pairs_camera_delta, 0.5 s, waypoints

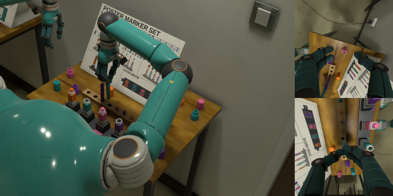R -142 -75 1407, -7 73 68, -61 51 -61, 2, tips 0 -10 145, 12 6 146, -12 12 146. L -377 -235 1548, -7 73 68, 39 -60 69, 51, tips 0 35 145, 12 -33 147, -12 -34 147. Base. Camera 1069, 7 -73 -67

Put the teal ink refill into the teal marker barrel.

R: position x=-60 y=-8 z=-86 rotation rx=-0.4 ry=-0.3 rz=+0.2 grip=-2 thumb thumb_x=+0 thumb_y=+11 thumb_z=-5 index index_x=+0 index_y=-4 index_z=-1 middle middle_x=+0 middle_y=-11 middle_z=-4 | L: position x=+0 y=+0 z=+0 grip=+1 thumb thumb_x=+0 thumb_y=-1 thumb_z=+0 index index_x=+0 index_y=+0 index_z=+0 middle middle_x=+0 middle_y=+0 middle_z=+0 | base forward=+0 left=+0 turn_left=+0.0
